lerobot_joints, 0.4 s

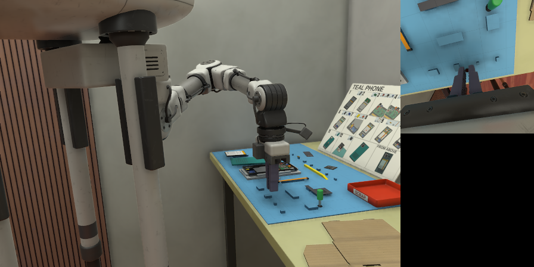R joints -20 105 87 140 -101 -80 -83, 433 -240 43, 0 0 -100, -60 -80 0, 8. Torso joints 600. Base. Camera -228 -652 346, 69 69 -20, 70 -72 -6
{"j1.pos": -20.2, "j2.pos": 104.8, "j3.pos": 87.5, "j4.pos": 140.5, "j5.pos": -101.2, "j6.pos": -80.1, "j7.pos": -83.1, "grip.pos": 7, "t1.pos": 600.0, "forward.pos": 0.0, "left.pos": 0.0, "turn_left.pos": 0.0}

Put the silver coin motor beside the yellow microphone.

{"j1.pos": -40.5, "j2.pos": 103.0, "j3.pos": 85.7, "j4.pos": 140.4, "j5.pos": -101.4, "j6.pos": -82.7, "j7.pos": -63.1, "grip.pos": 7, "t1.pos": 600.4, "forward.pos": -0.1, "left.pos": 0.0, "turn_left.pos": 0.0}
